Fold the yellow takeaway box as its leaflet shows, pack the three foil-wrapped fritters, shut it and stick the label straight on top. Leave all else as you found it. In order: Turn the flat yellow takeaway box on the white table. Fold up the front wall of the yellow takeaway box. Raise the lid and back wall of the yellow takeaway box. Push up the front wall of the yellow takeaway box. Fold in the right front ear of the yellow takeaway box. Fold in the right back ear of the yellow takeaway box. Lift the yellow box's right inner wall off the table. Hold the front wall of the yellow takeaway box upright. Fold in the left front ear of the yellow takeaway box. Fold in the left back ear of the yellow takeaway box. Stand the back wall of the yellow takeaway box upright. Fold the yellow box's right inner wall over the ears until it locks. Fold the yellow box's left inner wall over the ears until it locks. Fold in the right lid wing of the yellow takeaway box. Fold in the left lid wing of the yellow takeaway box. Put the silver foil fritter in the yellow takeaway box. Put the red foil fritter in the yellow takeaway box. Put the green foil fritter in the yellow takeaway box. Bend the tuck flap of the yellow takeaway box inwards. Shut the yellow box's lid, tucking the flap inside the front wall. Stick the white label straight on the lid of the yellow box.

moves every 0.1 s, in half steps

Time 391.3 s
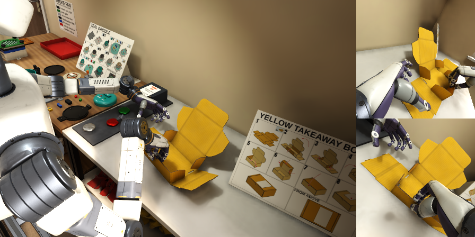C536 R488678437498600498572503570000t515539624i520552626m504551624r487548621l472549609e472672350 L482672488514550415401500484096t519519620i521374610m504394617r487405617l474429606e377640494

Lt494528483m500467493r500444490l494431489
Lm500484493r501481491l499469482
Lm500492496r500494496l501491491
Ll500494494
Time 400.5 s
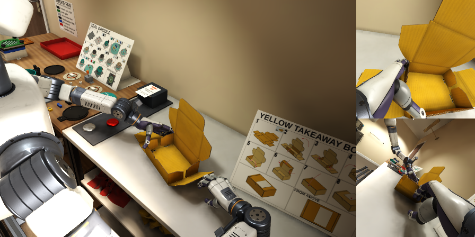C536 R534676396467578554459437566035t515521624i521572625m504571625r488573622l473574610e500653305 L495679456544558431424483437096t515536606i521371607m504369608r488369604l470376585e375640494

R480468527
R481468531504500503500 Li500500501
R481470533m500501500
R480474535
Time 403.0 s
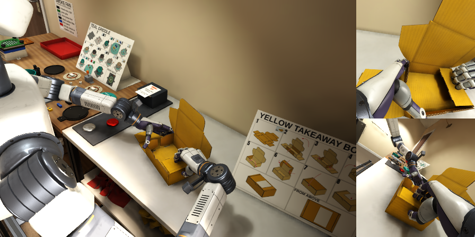C536 R514674422474586543455450574036t515521624i521572625m504572625r488572622l473573610e501656316 L495679456544558431424483437096t515536606i521370607m504369608r488369604l470376585e375640494

hold
Rt500507499r500498500
hold
Rt500505499
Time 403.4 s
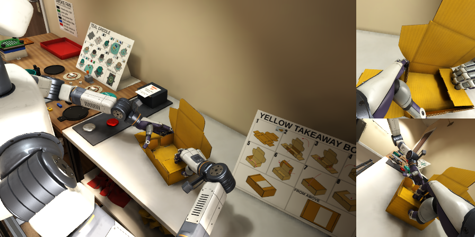C536 R514674422474587542455450574033t515523624i521570625m504572625r488567622l473569610e501656315 L495679456544558431424483437096t515536606i521370607m504369608r488369604l470376585e375640494

R499504504495500497500t500503500i501500500 Lt493497501
R496508507484500490500t500501500i500501500
R496512509473500484500m500499500
R496514511469500481500i500501500
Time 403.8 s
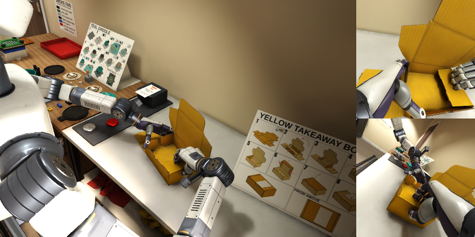C536 R514675422480592533452461579033t515522624i521571625m504571625r488567622l473569610e504653317 L495679456544558431424483437096t515537606i521370607m504369608r488369604l470376585e375640494

R496516511467500481500t500501500
R496518509467500481500t500501500
R496520509467500481500t500501500i500501500
R496520509467500481500
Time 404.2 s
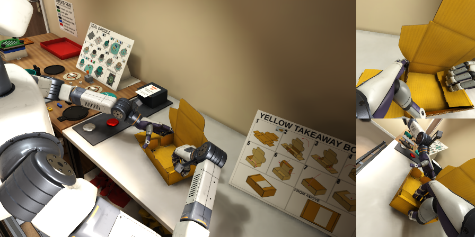C536 R513678423493599512449486585035t515521624i521572625m504572625r488567622l473569610e509649322 L495679456544558431424483437096t515537606i521370607m504369608r488369604l470376585e375640494

R496520507473500484500
R500522502
R500520500t501504500i500499500 Lt494496502
hold
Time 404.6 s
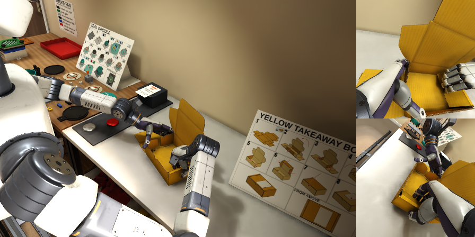C536 R513681423500600500448500586036t515520624i521572625m504572625r488568622l473569610e511647326 L495679456544558431424483437096t515537606i521370607m504369608r488369604l470376585e375640494

Rm500499500
hold
hold
R502508498t500506499i500498500 Lt494496503
Rt501516497i500493499m500497499r500498499
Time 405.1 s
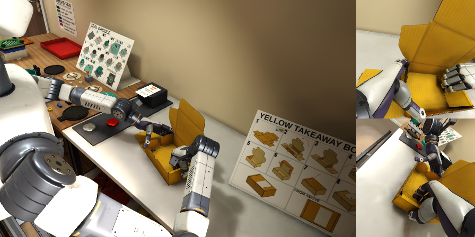C536 R513682423500600500448500585035t515521625i521571625m504571625r488567622l473569610e510647326 L495679456544558431424483437096t515537606i521370607m504369608r488369604l470376585e375640494

R505510497502500502500t501517497
R505508495505500505500t501517496i500492498m500495498l500498500 Li501502501
R505504495511500508500t501517496i500492498m500495499r500498500l500497500
R505502497512500509500t501516496i500492498m500495499r500497500
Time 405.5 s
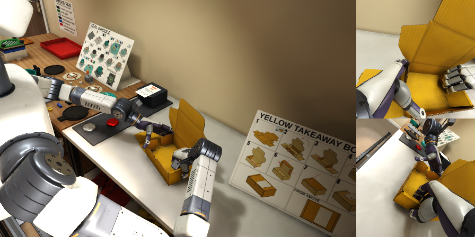C536 R514682422498600504448496585023t515528623i521566624m504567624r488566621l473568610e510648324 L495679456544558431424483437096t515536606i521371607m504369608r488369604l470376585e375640494

R503500496512500509500t501516496r500499500
R503498496514500509500t501516495i499492498m500496499r500499500l500498500
R503498496516500510500t502517495i499491498m500495499r500498500
R503498496516500510500t502518495l500498500 Li501501501
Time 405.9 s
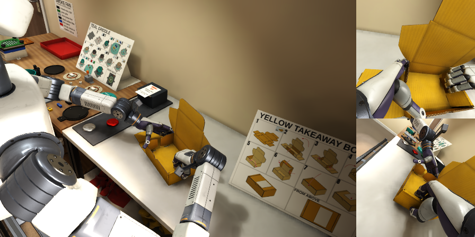C536 R514682421493599513449485585018t515531623i521565624m504565624r488565621l473565610e508650320 L495679456544558431424483437096t515536606i521371607m504369608r488369604l470376585e375640494

R505498497512500509500t502518494i500489497m500494498r500497499
R503500496509500506500t502520493i500488496m500494498r500496499l500498500 Lt493497502
R502500498t502521493i500487496m500493498
R502500498m501492498 Li500500501
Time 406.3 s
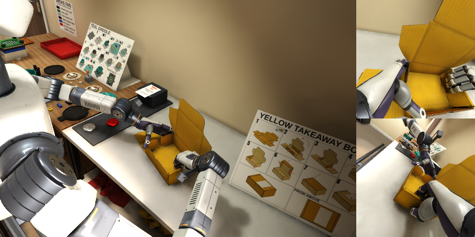C536 R514682420489598519449478583016t515533623i521564625m504564625r487564622l472563610e506651318 L495679456544558431424483437096t515536606i522371607m504369608r488369604l470376585e375640494

Rt503522492i499486495m501492497r501495498 Li499500500
Rt503523492i499485495
Rt503523491m500491497
Rt503524490i500484494m500491496 Lt493497501
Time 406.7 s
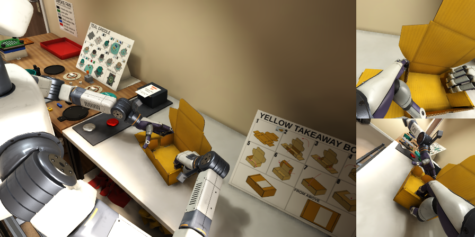C536 R515682420489598519449478583015t515533623i521564625m504564625r488564621l472563610e506651318 L495679456544558431424483437096t515536606i521370607m504369608r488369604l470376585e375640494

Rt503525489
hold
Rt503527488i499482493m500490496r500495498l500499500
hold
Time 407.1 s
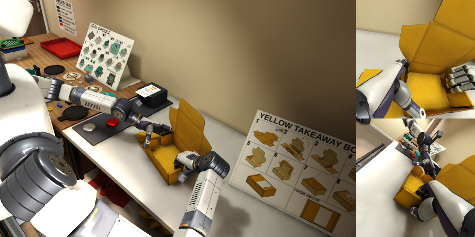C536 R515682420489598519449478583013t515534623i522563625m504563624r488563621l473563610e506651318 L495679456544558431424483437096t515537606i521370607m504369608r488369604l470376585e375640494

hold
Rt503526489i499485494m501493497
R502500500504500503500t503528488i499485494m501492497l500498500
R502498500507500506500 Li500501501
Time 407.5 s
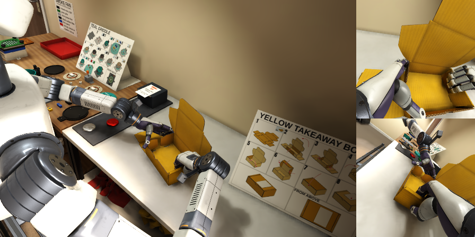C536 R515682420488597520449477583008t515536622i522559624m505560624r488561620l473562610e506651318 L495679456544558431424483437096t515537606i521370607m504369608r488369604l470376585e375640494

R500498500509500506500
Ri499486495m500494498r500497499l501496499
R499498504t503525489 Lt494496502
hold
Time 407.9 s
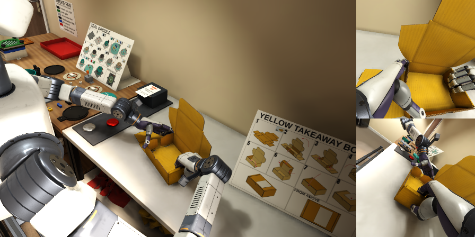C536 R515682420486596523450473582004t515538622i522557624m505558623r488559620l473561610e505652317 L495679456544558431424483437096t515537606i521370607m504369608r488369604l470376585e375640494

hold
hold
R496502507487500493500t502519492i498491496m500497499r500499500 L505508503500506500500t494496503i500502501
R494504511475502484500t501514495i499494498m500498500 L509506508497512504500e521468519
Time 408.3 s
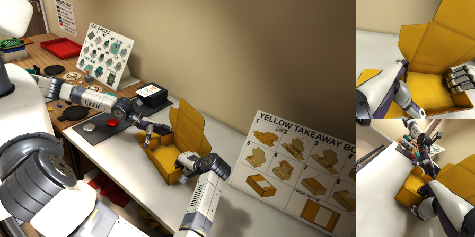C536 R515682420489598517449480583004t515538622i521557624m505558623r488559620l473560609e506651318 L496679456542558430423482439096t514536606i520370606m504369608r488369604l470376585e376640494

R493504513467502481500t501511497i499496499m500499500 L510502512494516507500
R496506511469502481500t501508498r500502501l501499500 L507498514494516507500
R497506505478500487500t501507498i500497499m499500500 L497494526497516505500t497497502
Rt500506498l499500500 L485490542500516502500t499499501
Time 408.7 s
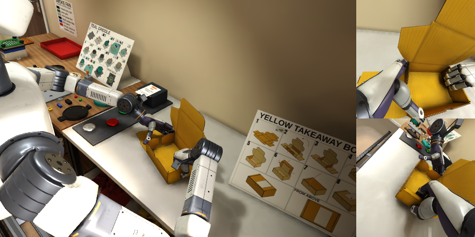C536 R515682421500600500449500586005t515537623i521557624m504558624r488560620l474558609e510647324 L495678460531557424418476448096t510533608i521371607m504369608r488369604l470376585e380632499

R500506500t500505498i500498499m500501500r500501501 L475486552502518498500t501500500
L473486552505520495500t504502498i500499500
Rm500499501 L475486542510522490500t505503498
Rt500505499m500499500 L480490528517526485500i500499499
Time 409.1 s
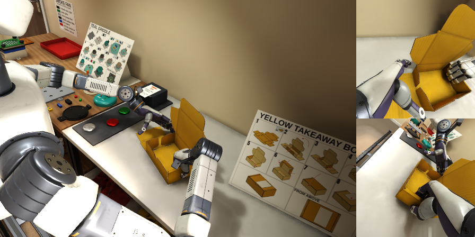C536 R515683421500600500449500586006t515537623i521558624m504558625r488561621l472558609e510647324 L490675469523560423410482459096t514535607i521371607m504369608r488369604l470376585e376628500

L484490519522528482500
Rt500504499 L487492512523526480500
R502504502500498500500 L488492510523526480500
R504504503500494500500i500498500 L488492508523526480500
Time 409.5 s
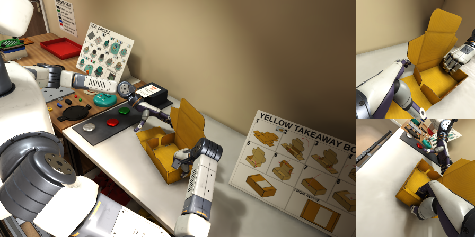C536 R515683421500600500448500585006t515537623i521558624m504558624r488561621l472558609e510647324 L487674472518569430403500476096t515536607i521371607m504369608r488369604l470376585e373629500

R505504503500492500500 L488492508523526480500
R506504501498492500500 L488492508523526480500
R506504501498494500500t499504499 L489492506523526480500
R505504503500494500500 L489492506523526478500i501500501
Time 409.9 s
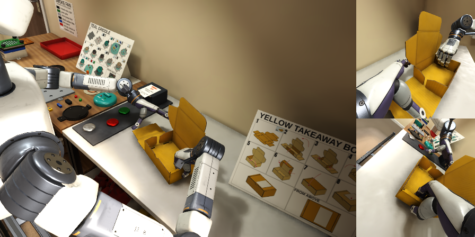C536 R516683421500600500444500583006t515537623i521558624m504558624r488561621l472558609e511646326 L484672474517577438402517495096t515536607i520370606m504369608r488369604l470376585e372631499

L489494506523526478500
L489494506523526480500e496500501
Rm500498499 L489492506523526480500
L488492508523526480500
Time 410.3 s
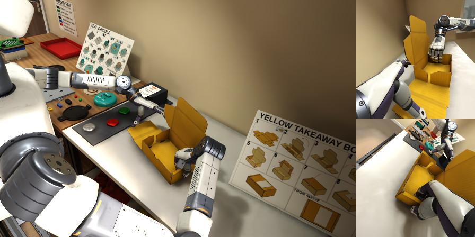C536 R516683422500600500443500582006t515536623i521557624m504559624r488561621l472558609e511647327 L482671476518583448406531516096t515536607i520370607m504369608r488369604l470376585e371631499

L487492505523526480500
Rl501499500 L487494505523524480500i502501500
L486492507523526480500
Rt501506499m500498500r500499500 L486492507523526480500
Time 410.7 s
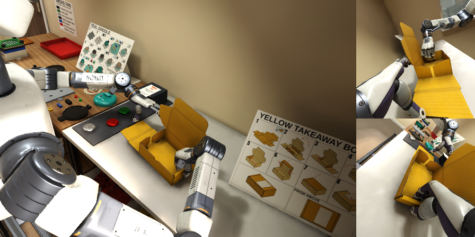C536 R516683422500600500442500582007t514535624i521556624m504559624r487561621l473560610e511647327 L479669477522588458416539538096t515536607i521370607m504369608r488369604l470376585e369632498

Rm500499500l500498499 L488492508523526480500
Rt502507498 L487494505523524480500
Rl499498499 L486494507523526480500
Rt503508498 L487494505522524482500
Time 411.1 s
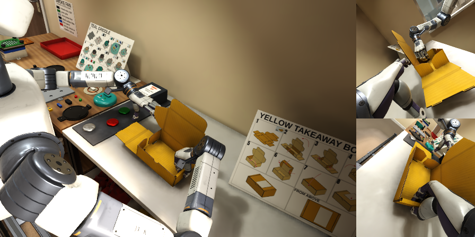C536 R516683422500600500442500581008t513533624i521556624m504558624r487562622l473562609e511646327 L477668479528590468430542558096t515536607i521371607m504369608r488369604l470376585e369632498

Rl499498500 L493496505515516487500
hold
Rt504509498l498497500
hold
Rl498496499 Li500499500
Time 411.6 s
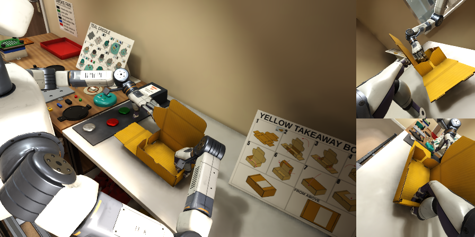C536 R516683422500600501442500581009t513533624i521556624m504558624r487562622l473563610e511646327 L476668480531591471435542563096t515536607i521371607m504369608r488369604l470376585e368632498

Lt517490507i501497499m500499500
Lt548461509i503493496m500496501r499497499l499499499
Rt505509497 Lt565427497i503492495m501485498r498495499l496500499
Lt549402474i504491493m501480494r496489496l493499499
